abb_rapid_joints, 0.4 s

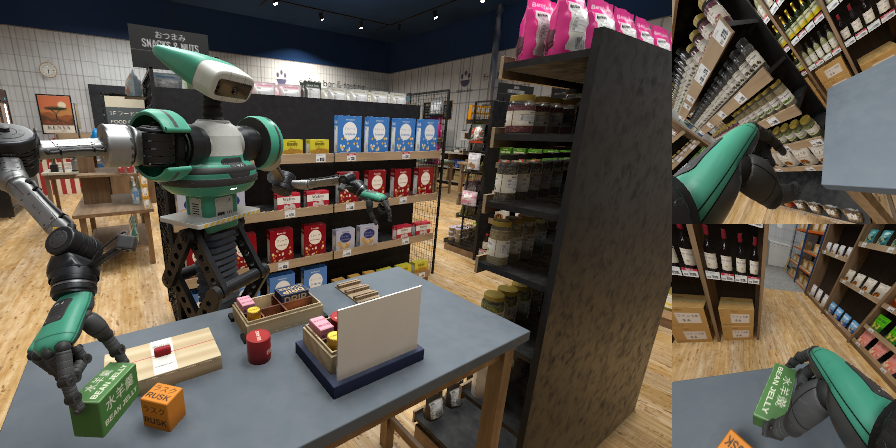R joints 85 106 -110 103 43 -35 99, 380 -606 154, 35 17 -92, 43 -90 0, 56, tips 15 -1 125, 16 96 125, 6 45 63, -10 41 56, -22 42 51. L joints -25 46 25 119 46 -44 6, 444 415 186, 35 0 -94, -94 2 -35, 27, tips 15 -18 125, 15 -76 126, 6 -43 74, -10 -40 66, -21 -39 59. Torso joints 391. Base. Camera 892 -828 518, -45 85 -26, 88 47 1
T_ROB_R: MoveAbsJ [84.9,106.0,-110.1,103.1,42.8,-34.9,99.2], vmax, fine, tool0;
T_ROB_R: g_MoveTo 56.2;
T_ROB_R: Set_thumb [14.8,-0.9,124.5];
T_ROB_R: Set_index [15.5,95.9,125.4];
T_ROB_R: Set_middle [6.5,44.7,63.0];
T_ROB_R: Set_ring [-10.0,41.4,56.5];
T_ROB_R: Set_little [-21.9,42.3,51.2];
T_ROB_L: MoveAbsJ [-25.4,45.9,24.7,119.0,45.6,-43.7,6.4], vmax, fine, tool0;
T_ROB_L: g_MoveTo 27.0;
T_ROB_L: Set_thumb [15.2,-17.5,124.6];
T_ROB_L: Set_index [15.3,-76.0,125.9];
T_ROB_L: Set_middle [6.2,-43.1,74.0];
T_ROB_L: Set_ring [-9.8,-40.3,66.0];
T_ROB_L: Set_little [-21.5,-39.3,59.3];
Set_torso [390.5];
Set_base [0.0,0.0,0.0];

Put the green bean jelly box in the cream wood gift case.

T_ROB_R: MoveAbsJ [79.5,108.0,-106.7,112.7,50.8,-24.5,77.4], vmax, fine, tool0;
T_ROB_R: g_MoveTo 41.1;
T_ROB_R: Set_thumb [16.1,24.5,124.4];
T_ROB_R: Set_index [15.8,70.0,125.6];
T_ROB_R: Set_middle [6.5,44.8,63.0];
T_ROB_R: Set_ring [-10.0,43.4,55.6];
T_ROB_R: Set_little [-21.3,41.5,51.7];
T_ROB_L: MoveAbsJ [-25.4,45.9,24.6,118.9,45.6,-43.5,6.3], vmax, fine, tool0;
T_ROB_L: g_MoveTo 27.3;
T_ROB_L: Set_thumb [15.3,-17.2,124.6];
T_ROB_L: Set_index [15.3,-75.7,125.9];
T_ROB_L: Set_middle [6.2,-43.2,74.2];
T_ROB_L: Set_ring [-9.8,-40.2,65.6];
T_ROB_L: Set_little [-21.3,-39.3,59.3];
Set_base [0.1,0.0,0.0];
